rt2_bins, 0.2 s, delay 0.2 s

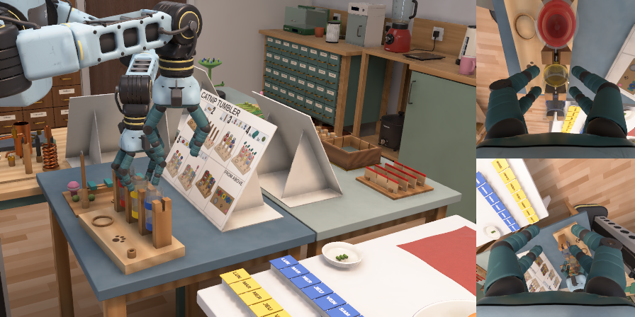R 404 -339 331, 0 1 -100, -100 4 0, 45, tips 18 -31 131, 19 30 131, -19 31 131, -19 -30 131. L 328 -76 150, 1 -3 -100, 89 46 -1, 46, tips 19 31 131, 19 -31 131, -19 -31 131, -19 31 131. Base. Camera 361 -1252 661, 16 92 -36, 99 -16 4

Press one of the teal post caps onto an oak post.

0 128 128 128 128 128 128 151 128 128 128 128 128 128 128 128 128 128 128 128 128 135 151 127 133 114 152 128 128 128 128 128 128 128 128 128 128 128 128 128 128 128
